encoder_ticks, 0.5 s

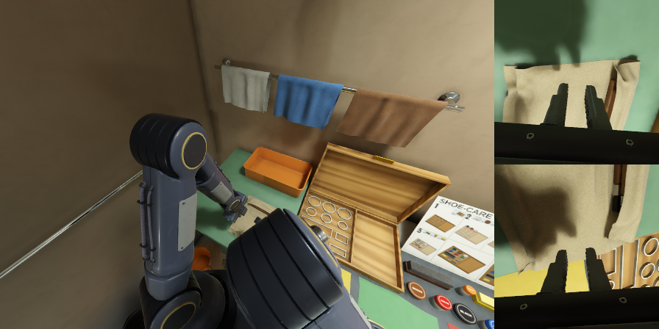R joints -81 57 -46 133 40 7 -69, 336 -45 59, 37 -9 -93, 89 -24 38, 22. L joints -33 35 -30 131 -25 2 -73, 400 146 62, 31 -8 -95, 91 -25 32, 20. Torso joints 580. Base. Head 15 45. Camera 51 22 736, 68 18 -71, 26 -97 0
1124,2699,1522,3558,2508,2128,1259,22,1671,2452,1710,3536,1768,2069,1213,20,580,0,0,2048,2218,2561

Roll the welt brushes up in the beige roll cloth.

1242,2646,1564,3503,2468,2311,1219,25,1744,2449,1809,3490,1794,2279,1190,24,580,0,0,2048,2219,2560
